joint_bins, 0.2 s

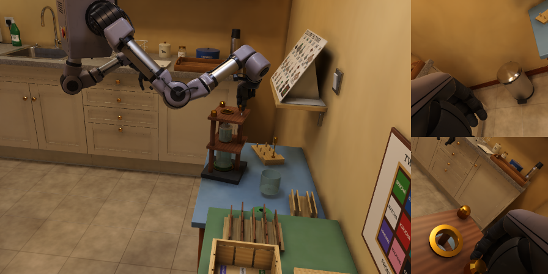R joints 32 29 88 66 -105 -57, 541 -352 326, -1 2 -100, 32 95 1, 18, tips 15 29 124, 22 62 126, 5 61 125, -12 43 56, -28 40 51. L joints -20 2 139 0 -80 -1, 346 284 250, 2 5 -100, -100 2 -2, 31, tips 15 -24 125, 23 -70 125, 5 -69 125, -11 -40 66, -27 -37 59. Torso joints 630. Base. Camera -260 -1505 792, 44 80 -40, 88 -46 5

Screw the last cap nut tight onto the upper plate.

128 128 127 128 129 127 8 128 128 128 128 128 128 128 128 128 128 128 128 128 128 128 128 128 128 128 128 128 82 128 128 128 128 128 128 128 128 128 128 128 128 128 128 128 128 128 128 128
